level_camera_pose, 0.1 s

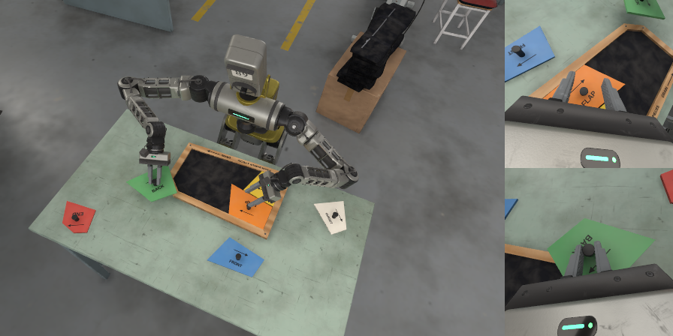R -310 1198 660, -5 72 -69, -100 0 6, 21. L 72 1177 590, -73 67 -15, -20 0 98, 50. Base. Camera 1293, 6 85 52, 100 -7 0
R422800415495572431400500506021 L518794397427567485480500598050 B500500500

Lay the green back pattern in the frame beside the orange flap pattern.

R426799412506572431400500491000 L518794398427567485480500598050
